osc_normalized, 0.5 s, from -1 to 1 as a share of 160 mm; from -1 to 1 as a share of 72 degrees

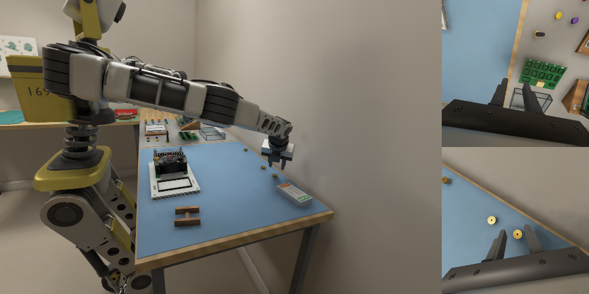R 654 -121 56, 35 36 -86, 72 -69 0, 38. L 372 350 152, 14 0 -99, -2 100 0, 31. Base. Camera 190 -723 399, 32 88 -36, 94 -33 5

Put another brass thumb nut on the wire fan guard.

[-0.007, -0.005, -0.103, 0.000, 0.000, 0.000, 0.32, 0.000, 0.002, -0.003, 0.000, 0.000, 0.000, 0.43, 0.000, 0.000, 0.000]
